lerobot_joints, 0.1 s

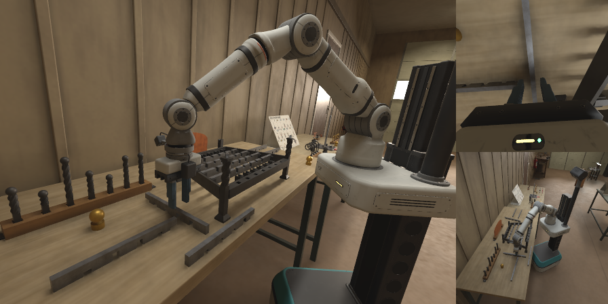R joints -23 54 76 -1 50 60, 660 253 54, 0 -1 -100, -59 -80 1, 34. Torso joints 511. Base. Camera 547 759 329, -1 -97 -26, -100 -1 7
{"j1.pos": -23.0, "j2.pos": 53.9, "j3.pos": 76.2, "j4.pos": -0.7, "j5.pos": 50.2, "j6.pos": 59.9, "grip.pos": 31, "t1.pos": 510.9, "forward.pos": 0.0, "left.pos": 0.0, "turn_left.pos": 0.0}

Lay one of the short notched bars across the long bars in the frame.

{"j1.pos": -22.3, "j2.pos": 55.0, "j3.pos": 75.2, "j4.pos": -0.7, "j5.pos": 50.2, "j6.pos": 59.2, "grip.pos": 31, "t1.pos": 510.9, "forward.pos": 0.0, "left.pos": 0.0, "turn_left.pos": 0.0}
